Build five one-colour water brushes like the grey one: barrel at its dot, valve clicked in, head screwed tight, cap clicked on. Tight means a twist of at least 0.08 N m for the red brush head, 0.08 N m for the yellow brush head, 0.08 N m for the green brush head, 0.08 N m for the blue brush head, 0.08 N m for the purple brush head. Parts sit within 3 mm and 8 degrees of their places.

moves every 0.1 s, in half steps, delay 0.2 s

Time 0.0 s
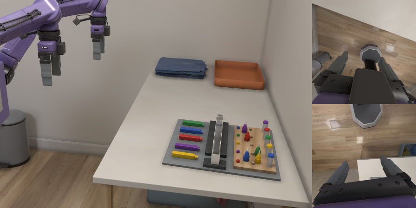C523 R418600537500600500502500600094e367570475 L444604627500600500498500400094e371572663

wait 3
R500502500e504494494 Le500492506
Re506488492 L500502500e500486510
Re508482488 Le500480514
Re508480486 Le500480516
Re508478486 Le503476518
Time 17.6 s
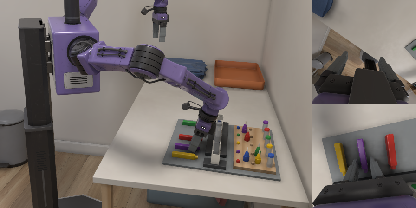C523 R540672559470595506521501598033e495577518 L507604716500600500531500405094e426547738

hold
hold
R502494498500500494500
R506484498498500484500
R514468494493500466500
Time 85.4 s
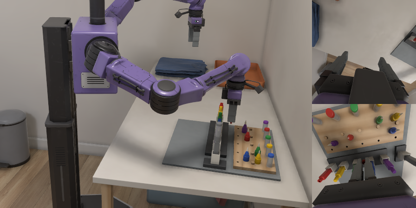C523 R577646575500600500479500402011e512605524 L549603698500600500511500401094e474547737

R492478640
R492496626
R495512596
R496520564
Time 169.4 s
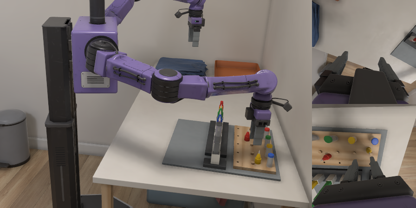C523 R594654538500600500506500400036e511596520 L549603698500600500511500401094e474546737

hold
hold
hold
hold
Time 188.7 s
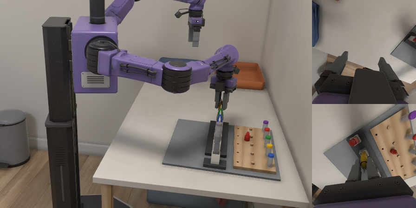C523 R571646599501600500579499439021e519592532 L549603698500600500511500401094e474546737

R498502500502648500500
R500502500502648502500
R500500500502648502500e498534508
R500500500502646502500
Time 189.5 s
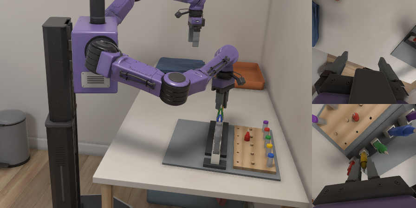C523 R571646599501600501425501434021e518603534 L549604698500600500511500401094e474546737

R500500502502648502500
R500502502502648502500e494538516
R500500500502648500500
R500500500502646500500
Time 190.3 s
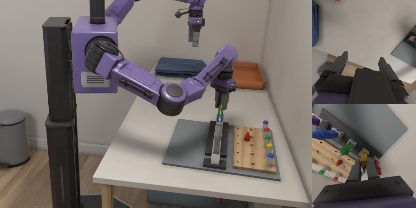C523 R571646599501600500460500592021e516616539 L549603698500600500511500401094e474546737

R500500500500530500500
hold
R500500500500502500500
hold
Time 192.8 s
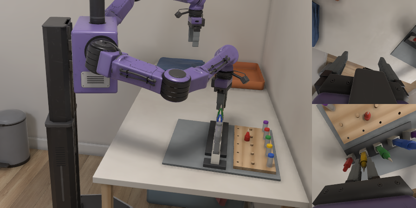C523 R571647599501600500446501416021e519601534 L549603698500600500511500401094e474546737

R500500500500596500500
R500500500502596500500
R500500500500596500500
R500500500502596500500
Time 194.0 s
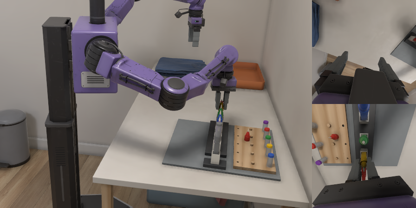C523 R571647599501600500400501502021e518608536 L549603698500600500511500401094e474546737

hold
hold
hold
hold
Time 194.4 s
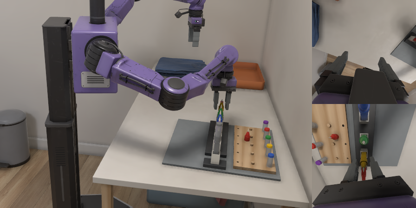C523 R571647599501600500400501502036e518608536 L549603698500600500511500401094e474546737

R500490498500490500500
R500478498500474500500
R506456492500446500503
R514436486498416498500
R529434473498390498500
R547450461498376498500
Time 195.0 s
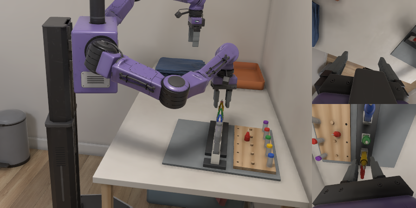C523 R572643598501600501401501488039e518605535 L549604698500600500511500401094e474546737

R558486448498370500500
R566522440498368500500
R566552440498366500500
R564570444498366500500
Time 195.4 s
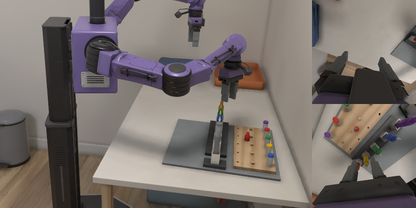C523 R578635593501600500431501427039e520594534 L549603698500600500511500401094e474546737

R559580450498374498500
R553586454498386498500
R543578463500412498500e507526518
R531562473500440498500e504526516
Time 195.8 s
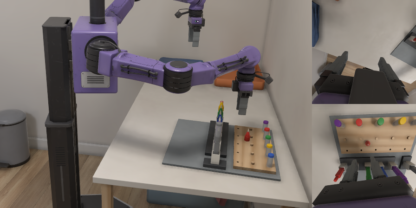C523 R591647581501600500513500401039e520594535 L549603698500600500511500401094e474546737

R520540485500468498500e502520512
Re500512506
hold
R500500500500500500500
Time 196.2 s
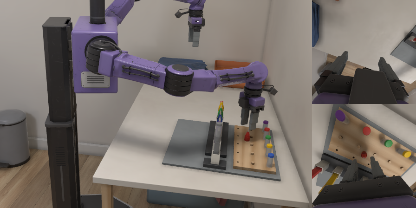C523 R596657577501600500546500411039e521598538 L549603698500600500511500401094e475546737

hold
hold
hold
R498516502500500502500
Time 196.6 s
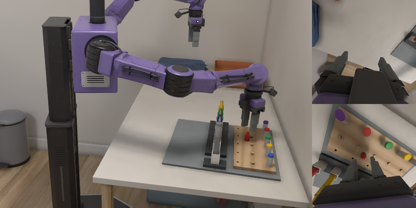C523 R596657577501600500547499412039e521598538 L549604698500600500511500401094e475546737

R500532504500500504500
R500550504
R500550504
R498544502
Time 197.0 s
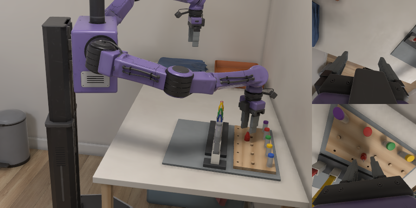C523 R596660577500600500547500412039e521599539 L549603698500600500511500401094e475546737

R500530500
R500518500
R500508500500500500461
hold
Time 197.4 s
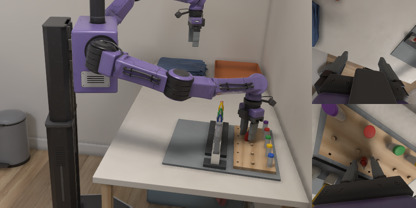C523 R596668577499600500547501412039e521602541 L549603698500600500511500401094e475546737

hold
hold
R500498500
R500482500
R500466500500498500500
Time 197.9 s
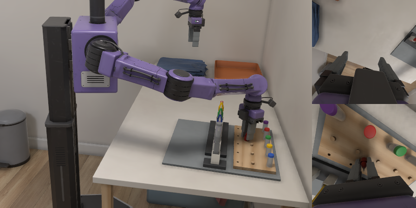C523 R596668577499600500547501412020e522603541 L549603698500600500511500401094e475546737

R496460506500484498500
R490466512500462500500
R483466527500428500500
R477456539500400500500
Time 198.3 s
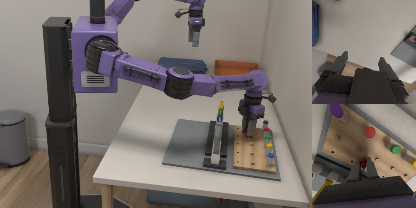C523 R596663578500600500551500414020e522600540 L549604698500600500511500401094e475546737

R470450551500376500500
R466448557500366500500
R462450559500360500500e506468504
R462450561500360500500e504466504
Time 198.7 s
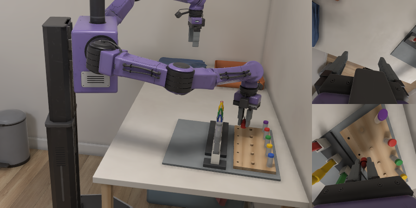C523 R591655586500600500595500468020e522594539 L549604698500600500511500401094e475546737

R462452561500358502500e504468510
R462454563500358502500
R460456565500358502500
R460460565500362500500
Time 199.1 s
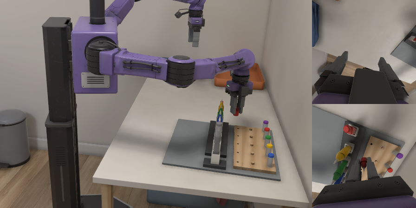C523 R586648595500600500591500541020e522589539 L549604698500600500511500401094e474547737

R458468565500370500500
R460476563500386500500
R468488555500416502500
R475496541500448502500
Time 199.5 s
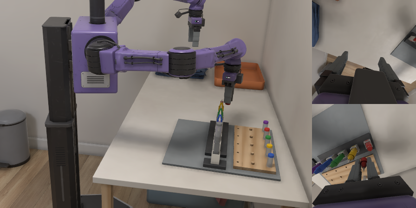C523 R579641607500600500533500594020e523583543 L549603698500600500511500401094e474546737

R487500522500476500500
R494502510500490500500
hold
hold
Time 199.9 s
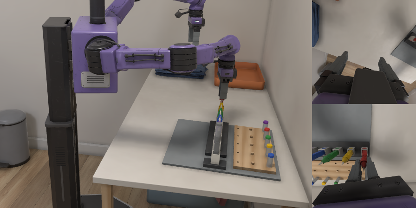C523 R575640614500600500502500600020e524581547 L549604698500600500511500401094e474546737

hold
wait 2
R500504500
R502508500
R502516500
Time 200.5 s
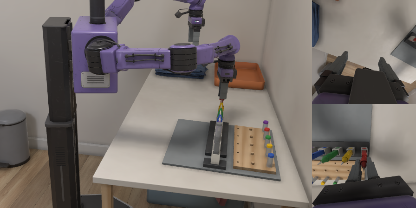C523 R575640614500600500501500600020e524581547 L549603698500600500511500401094e474546737

R502520500e502518500
R500522500
R500520500502508500500
R500516500500548500500
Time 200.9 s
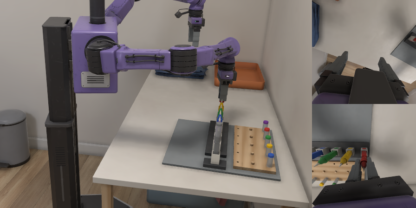C523 R575643614500600500501500600020e524582547 L549603698500600500511500401094e474546737

R500510500500594500500
R500504500500628500500
R500504500500640500500
R500504500502642500500e500526496 Le500502500
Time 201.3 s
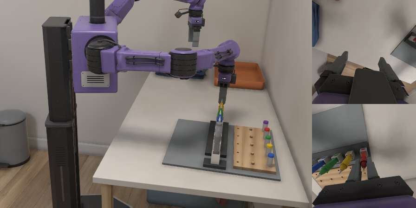C523 R575645614500600500534500594020e525585547 L549603698500600500511500401094e475546737

R500504500502644500500
R500504500500644500500
R500504500500644500500
R500504502500642500500e500526502
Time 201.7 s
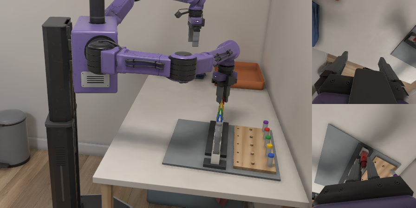C523 R575645614500600500593500537020e525588546 L549603698500600500511500401094e475546737

R500504500500642498500
R502504500500642498500
R502504500500644500500e498534504
R502504500500644500500
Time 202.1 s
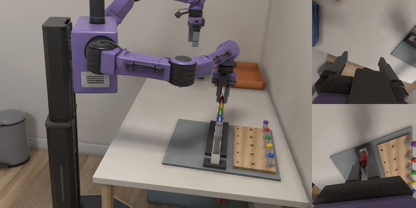C523 R575645614500600500589500454020e525592547 L549603698500600500511500401094e475546737

R502504500500644500500
R502504500500642498500
R500504500500642500500
R500504500500642500500
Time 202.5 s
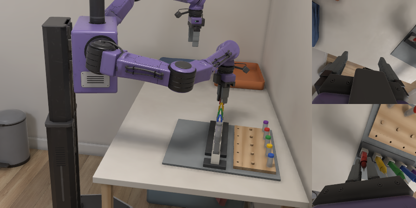C523 R575645614500600500523500403020e524597547 L549603698500600500511500401094e475546737

R500504500500644500500e496534510
R500504500500644500500
R500504500500644500500
R500504500500642500500
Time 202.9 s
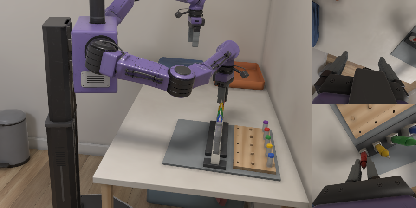C523 R575645614500600500441500419020e524601548 L549603698500600500511500401094e475546737

R500504500500642500500
R500504500500644500500
R500504500500644500500
R502504500500644500500e491538518
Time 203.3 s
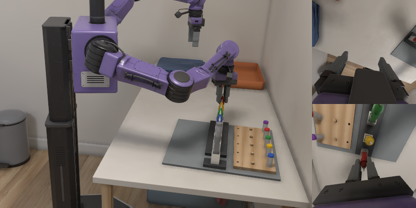C523 R575645614500600500400500491020e523607550 L549603698500600500511500401094e475546737

R502504500500642500500
R500504500500642500500
R500504500500636500500
R500504500500596500500
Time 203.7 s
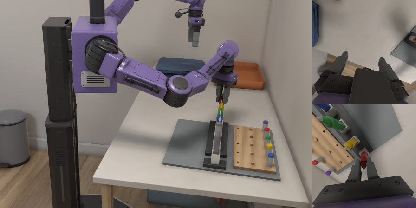C523 R575646614500600500428500570020e522612553 L549603698500600500511500401094e475546737

R500504500500550500500
hold
hold
hold
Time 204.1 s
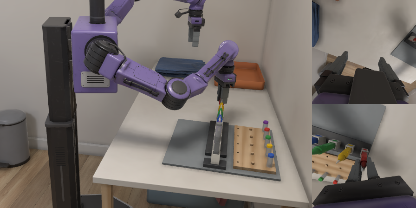C523 R575646614500600500473500596020e521616555 L549603698500600500511500401094e475546737

R502502500500452500510
R502500500500402500509
R502498500500364500500
R500496500500356500500
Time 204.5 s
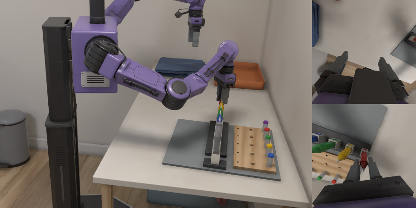C523 R575646614500600500461500592030e521616555 L549603698500600500511500401094e475546737

R498498500500354500500
R498498500500354500500
R500500500500354500500
R500500500500354500500e504474486
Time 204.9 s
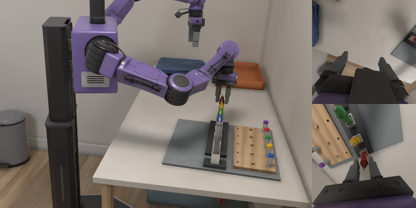C523 R575646614500600500405500530029e522610552 L549603698500600500511500401094e475546737

R500500498500354500500
R500498500500354500500
R500498500500356500500
R500500500500356500500
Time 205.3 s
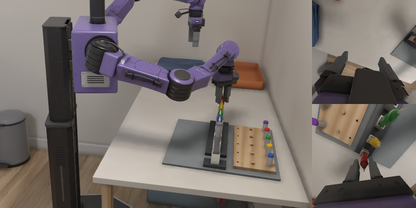C523 R575646614500600500416500446029e523605549 L549604698500600500511500401094e475546737

R500500500500356500500
R500500500500354500500e502478494
R500498500500354500500
R498500500500354502500
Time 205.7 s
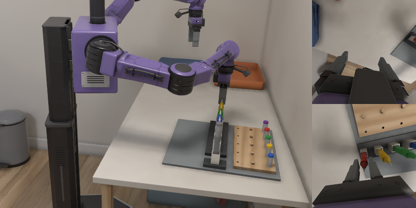C523 R575646614501600500488500401029e524599548 L549603698500600500511500401094e475546737

R500498500500354500500
R500500498500356500500
R500500498500356500500
R500500500500356500500e500482498
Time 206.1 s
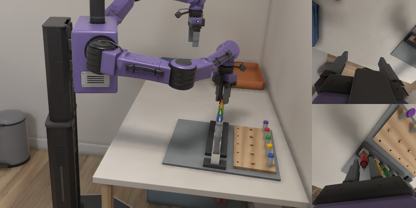C523 R575646614500600500569500427029e524595547 L549603698500600500511500401094e475546737

R500498500500354500500
R500500500500354500500
R500500500500354500500
R500500500500354500500
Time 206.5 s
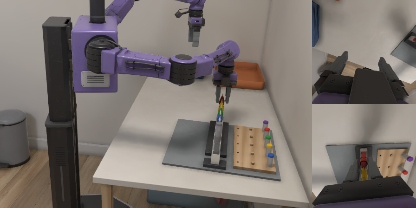C523 R575645614500600500600500506029e525591547 L549603698500600500511500401094e475546737

R500498500500354500500e502482504
R500500500500354500500
R500500500500354500500
R498500500500370500471
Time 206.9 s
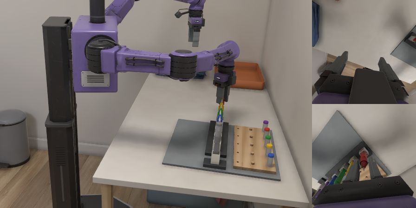C523 R575645614500600500559500581029e525586547 L549604698500600500511500401094e475546737

R498500500500452500500
R500498500500546500500
R500500500500618500500e500520498
R500500500500642500500
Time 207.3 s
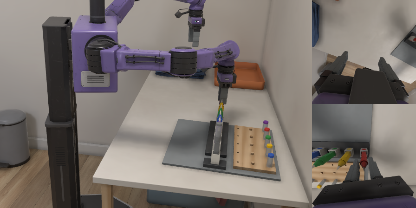C523 R575646614500600500504500600029e525584547 L549603698500600500511500401094e475546737

R500502500500646500500
R500502500500646500500
R500502500500646500500
R500502500500640500500e498526498
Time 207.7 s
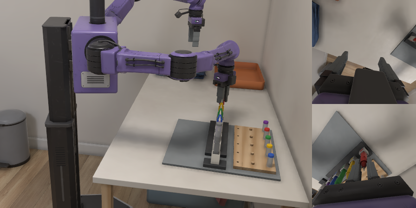C523 R575645614500600500583500556020e525587547 L549603698500600500511500401094e475546737

R500502500500612500500
R500500500500582500500
R500500500500558500500
R500500500502550500500
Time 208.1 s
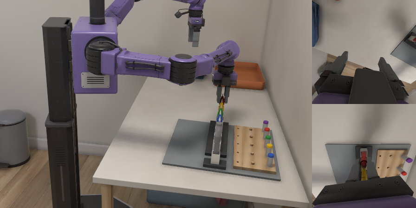C523 R575645614500600500599500487020e525591547 L549603698500600500511500401094e474547737

R500500500502548500500
R500500500500554500500
R500500500500580500500
R500502500500612500500e498524502
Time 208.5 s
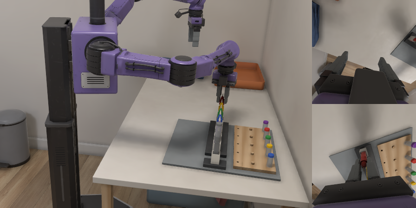C523 R575645614500600500591500458020e525592547 L549603698500600500511500401094e474547737

R500502500500636500500
R500502500500638500500
R500502500500612500500
R500500500500582500500
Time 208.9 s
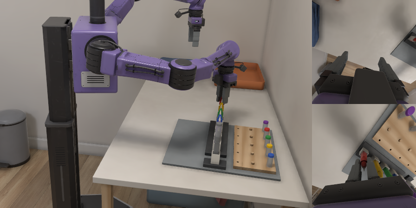C523 R575646614500600500549500413020e524595547 L549603698500600500511500401094e475546737

R500500500500558500500
R500500500500550498500
R500500500500548498500
R502500500500554500500e498518504
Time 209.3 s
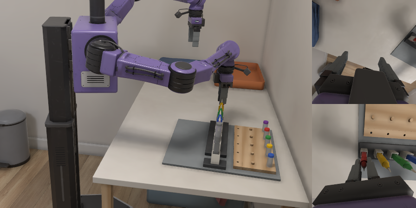C523 R575646614500600500501500400020e524598547 L549604698500600500511500401094e475546737

R502502500500580500500
R502502500500612500500
R500502500500634498500
R500502500500644498500
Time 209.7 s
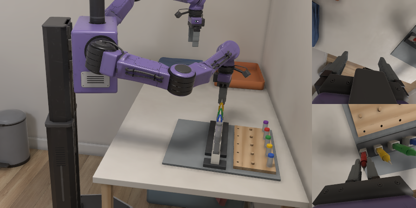C523 R575646614500600500463500407020e524600548 L549604698500600500511500401094e475546737

R500502500500644500500
R502502500500646500500
R502502500500646500500e492536514
R500502500500646498500
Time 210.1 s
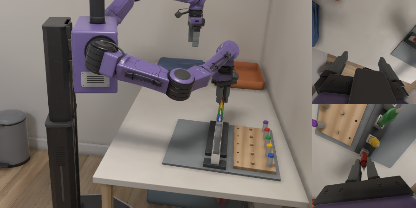C523 R575646614500600500406500467020e523605549 L549603698500600500511500401094e475546737

R500502500500646498500
R500502500500646498500
R502502500500646500500
R502502500500636500500
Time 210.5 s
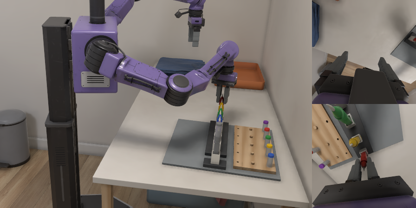C523 R575646614500600500421500561020e522612552 L549603698500600500511500401094e475546737

R500500500500596500500
R500500500500550500500
hold
hold
